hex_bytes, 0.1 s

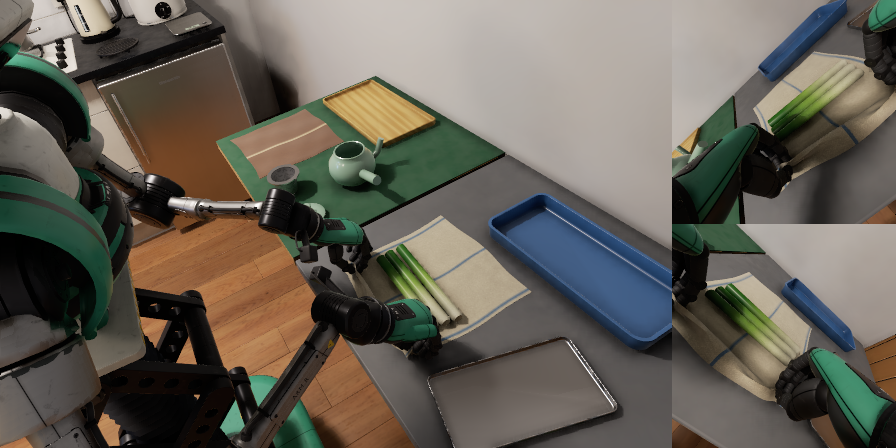R 5 679 430, 1 100 0, 86 -1 52, 0, tips 16 44 121, 21 56 124, 5 56 124, -12 54 121, -27 56 109. L -84 679 616, 1 100 0, -93 1 -36, 0, tips 16 -44 121, 21 -57 124, 4 -58 124, -12 -56 121, -28 -58 109. Base. Camera 692, -12 66 74, 98 17 0

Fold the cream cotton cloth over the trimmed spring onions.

8088347BE800800800FF18008008008008008008008008008008008008008008007FC7CD7B1800800800FE880080080080080080080080F801800800800800800800800800800
